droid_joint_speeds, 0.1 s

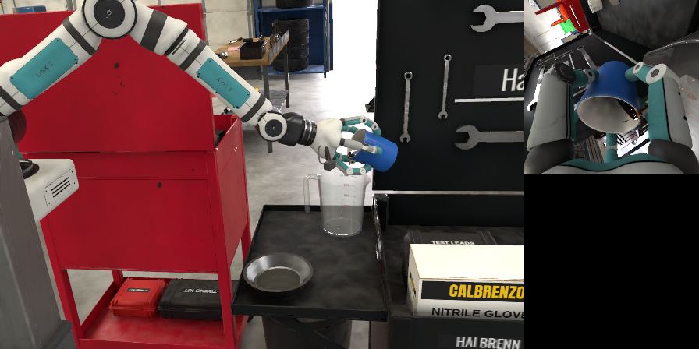R joints 72 47 89 -1 -26 -102, 315 -790 1181, 29 -89 -35, 90 38 -21, 71, tips 0 -43 146, 43 -13 146, 26 36 146, -25 35 146, -41 -13 146. Torso joints 857. Camera -818 -723 1581, 91 16 -38, 15 -99 -6

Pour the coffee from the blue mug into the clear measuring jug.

[0.00, 0.06, 0.10, 0.01, -0.41, -0.03, 0.64, 0.000, 0.000, 0.000, 0.000, 0.000, 0.000, 0.000, 0.000, 0.000, 0.000, 0.000, 0.000, 0.000, 0.000, 0.000, 0.000]
